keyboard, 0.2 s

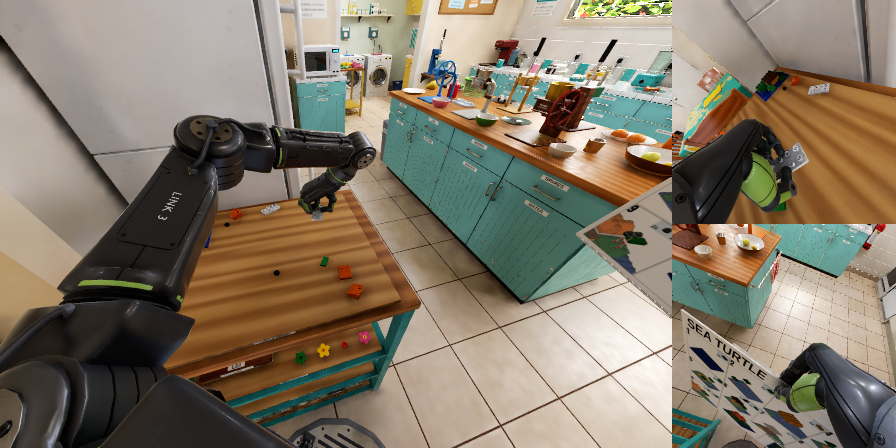R 641 72 132, -35 91 22, 93 32 18, 0, tips 16 42 124, 18 55 126, 4 54 125, -13 51 122, -27 51 109. L -55 406 508, 0 100 1, 100 0 -4, 8, tips 18 -30 107, 18 -62 108, 6 -44 67, -10 -41 60, -22 -40 54. Base. Head 24 41. Camera 1361, 0 66 75, 100 0 0

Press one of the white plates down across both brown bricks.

R> a1 ring 0 -1 0 little -1 0 0 L> a45 f2 w3 q2 x2
